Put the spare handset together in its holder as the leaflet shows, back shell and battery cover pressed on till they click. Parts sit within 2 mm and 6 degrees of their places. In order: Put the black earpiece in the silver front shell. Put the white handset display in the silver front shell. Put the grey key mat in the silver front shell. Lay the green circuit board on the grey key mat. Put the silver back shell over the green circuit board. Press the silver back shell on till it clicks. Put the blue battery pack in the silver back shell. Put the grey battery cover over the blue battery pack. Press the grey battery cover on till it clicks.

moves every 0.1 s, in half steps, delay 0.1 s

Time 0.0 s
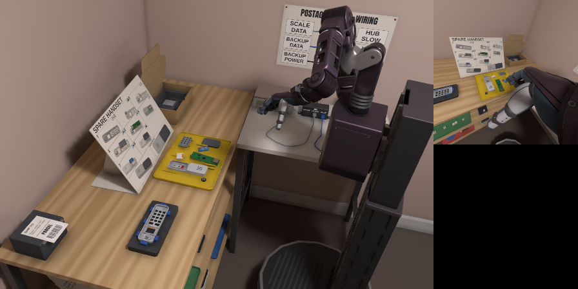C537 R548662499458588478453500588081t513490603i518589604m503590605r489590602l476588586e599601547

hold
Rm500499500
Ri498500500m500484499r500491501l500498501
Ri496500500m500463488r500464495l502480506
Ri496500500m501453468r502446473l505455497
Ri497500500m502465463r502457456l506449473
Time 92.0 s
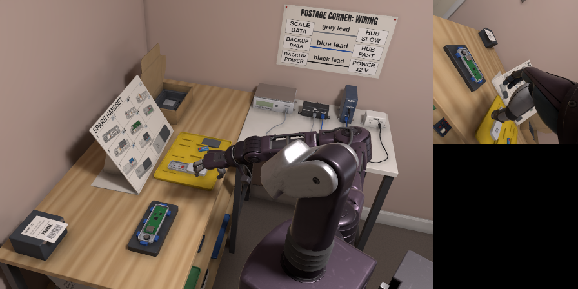C537 R500701477480592534402478501057t512504604i520574605m505574605r492533556l482533550e593644445

B508475510
B511468513
B513461515
B515455518
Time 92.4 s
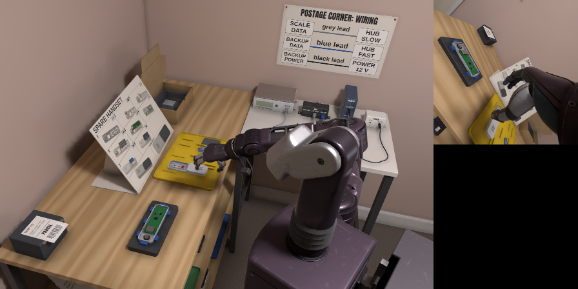C537 R501701488478592533402478498057t512504604i520574605m505574605r492533556l482533550e594644459

B516450520
B518445522
B519442523
B520440524
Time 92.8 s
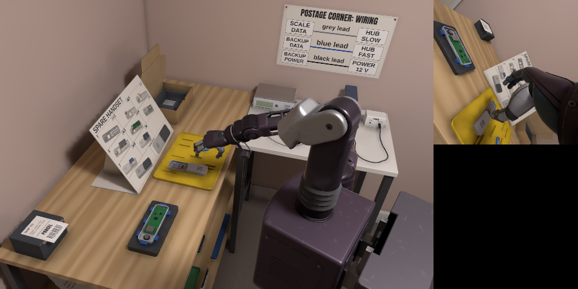C537 R500701507476592532403478491057t512504604i520574605m505574605r492533556l482533550e594644484

B520440524
B520440524
B519442523
B519444522
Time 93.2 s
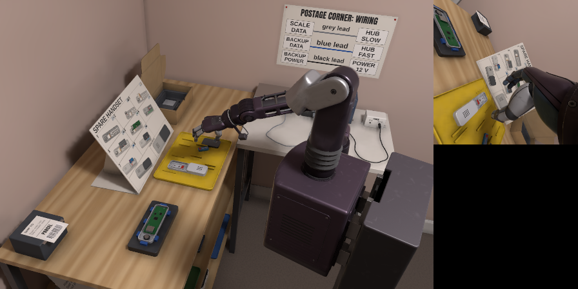C537 R496701531474592530404478484057t512504604i520574605m505574605r492533556l482533550e593644512

B518447521
B516452519
B514456517
B512462515
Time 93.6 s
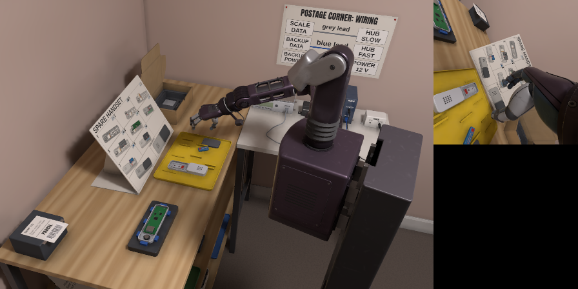C537 R493701548472592528405478478057t512504604i520574605m505574605r492533556l482533550e590644535

B510469512
B508477509
B505485507
B502493504
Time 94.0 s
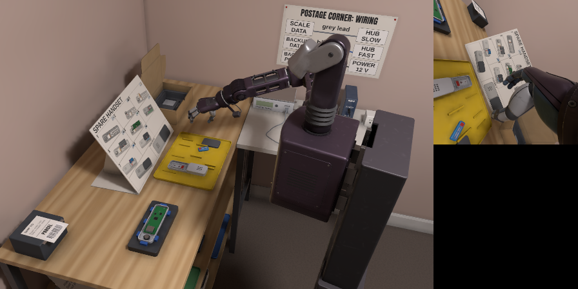C537 R491701555472592528405478476057t512504604i520574605m505574605r492533556l482533550e588644546

hold
hold
hold
hold
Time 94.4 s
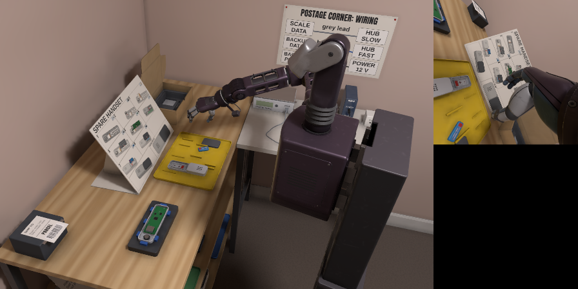C537 R491701554472592528405478476057t512504604i520574605m505574605r492533556l482533550e588644547

R498496482501488498500
R495492462505476495500
R494500452509468494500
R496516453508464492500
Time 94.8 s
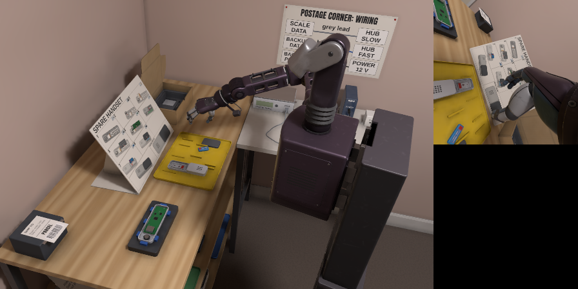C537 R490701548470592527410482461057t512504604i520574605m505574605r492533556l482533550e587644547

R498528459508462490500
R499534463508462490500
R499538465510462491500
R498540469510462491500
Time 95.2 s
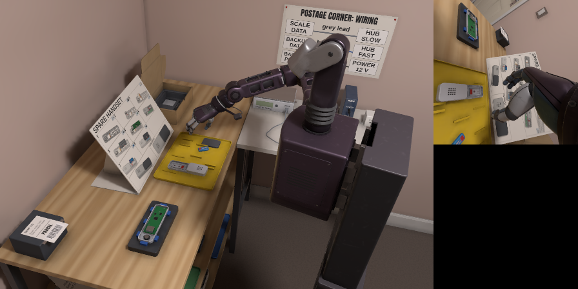C537 R490708542470592525422491438057t512504604i520574605m505574605r492533556l482533550e583645547

R495540472510462489500
R492538477508462490500
R489540480507462488500
R488542485504464484500
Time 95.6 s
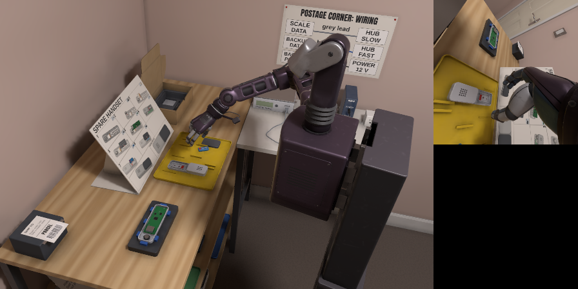C537 R489716538471593522439500421057t512504604i520574605m505574605r492533556l482533550e575648547

R488544486501466481500
R487544491497468480500e438520491
R488544495494470477500
R489544499489472474500
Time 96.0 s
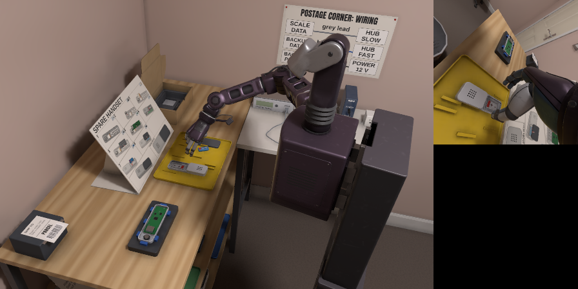C537 R487724536479597515456505410057t512504604i520574605m505574605r492533556l482533550e563653546

R492546500487476472500
R492544500485478473500
R494538500486484477500
R494534500489488482500
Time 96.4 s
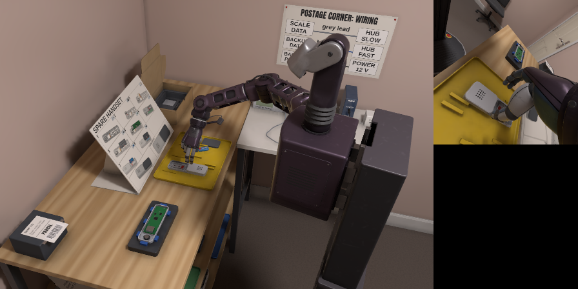C537 R486734536497600502471501404057t512504604i520574605m505574605r492533556l482533550e548660540

R498528500
R500524498499496496500
R502512500500498498500
hold
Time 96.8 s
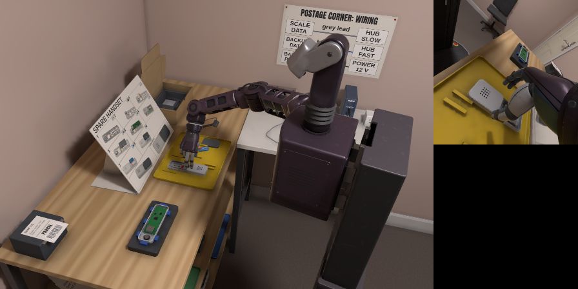C537 R485738536500600500474500403057t512504604i520574605m505574605r492533556l482533550e542664536

hold
R501500498
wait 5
R501518498
R501536498
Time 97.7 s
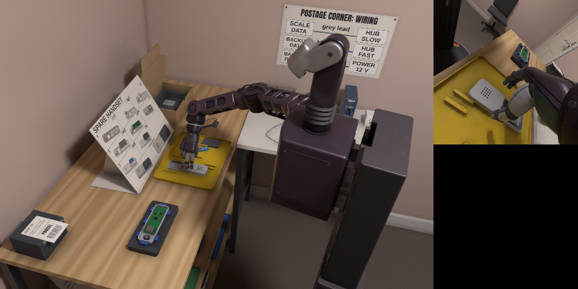C537 R485738536500600500474500403057t512504604i520574605m505574605r492533556l482533550e542665535

R501540498
R501530498
R501520498
R501514498
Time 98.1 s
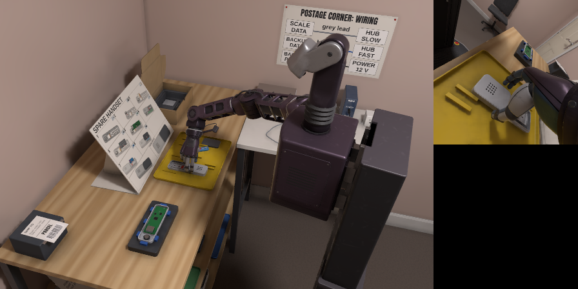C537 R486745536500600500474500403057t512504604i520574605m505574605r492533556l482533550e539670532

R500506498
hold
hold
Rt500507500i500495500m500495500
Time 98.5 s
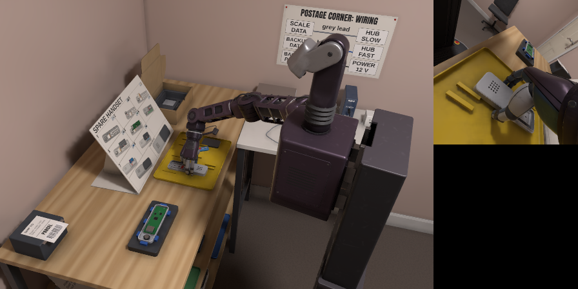C537 R486747536500600500474500403057t512504604i520574605m505574605r492533556l482533550e538671531

hold
Ri500495500m500495500
Rt500505500i500495500m500495500
Ri500498500m500498500
Rt501516498i499493499m500494499r500501498l500500499
Rt502526495i499489499m500490498r500500497l500500498
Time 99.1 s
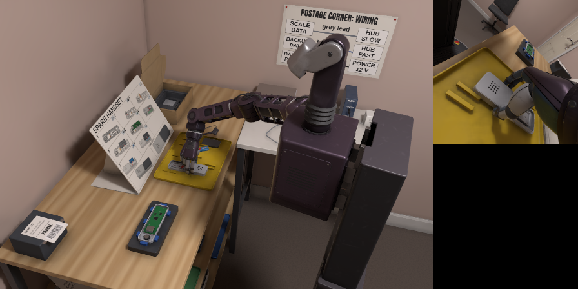C537 R486747536500600500474500403046t512510604i520569605m505569605r492534555l482533550e538671531

Rt502528494i499487498m500488497
Rt502528494i499485498m500486497r500500498l501500498
Rr500500498l501500498
Rr500500498
Rr500500498l500500498
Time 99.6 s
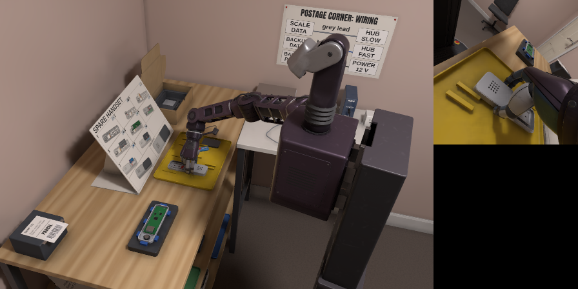C537 R486747536500600500474500403044t512511605i520568605m505568605r492533551l482533546e538671531

hold
Rt503528493r500500498l500500498
R501488498502502501500
R501468496
R500440485503502505500r500501499l500501499e544448544
R500414467505502511500e561430555
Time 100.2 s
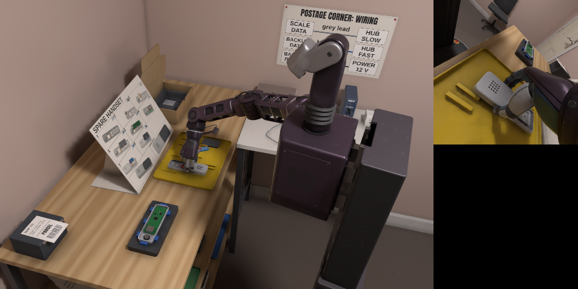C537 R485743536500600501473501404044t513512604i520568605m505569605r492533549l482533544e543666535

R499398449507504519500e576422555
R499392438508506523500e573430543
R495392433508510525500t502528493r500501499l500501499e562438532
R491394430507512527500e555446523
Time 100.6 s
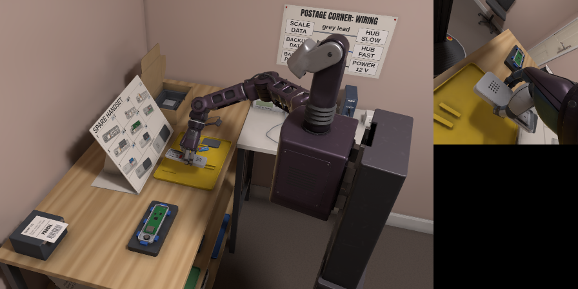C537 R484724527487599507470503405044t513512605i520568605m505569605r492534548l482534543e556652544

R485396432504516526500e543448516
R481396435500520525500e532450511
R477400440497526521500r499501499
R470410446493532520500
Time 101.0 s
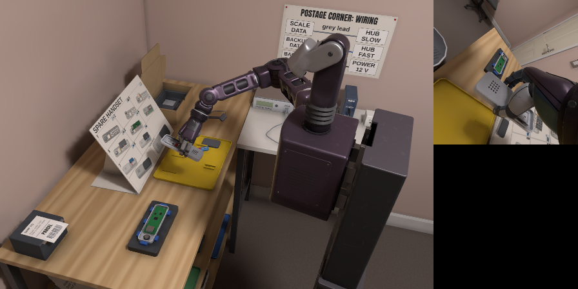C537 R481704515472595512459500409044t513512605i520568605m505569605r492535547l482535543e562642547

R466424455487536516500
R463438462485538512500
R463452466484538510500
R459464469484538508500
